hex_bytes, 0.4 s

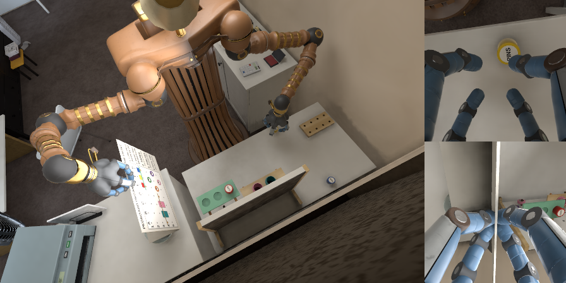R -473 790 210, 19 98 10, 93 -15 -33, 3, tips 0 -11 178, 12 0 178, 0 12 178, -11 0 178. L 192 1285 653, -4 100 0, 45 2 89, 57, tips 0 38 179, 38 0 179, 0 -38 179, -38 0 179. Base. Camera 2141, -15 90 41, 99 17 0

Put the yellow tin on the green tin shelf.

7FF804801800800800FFF8008008008008008008008008008008008007F494A8F67C779A7E6B56800800800800800800800800800800800800800800800
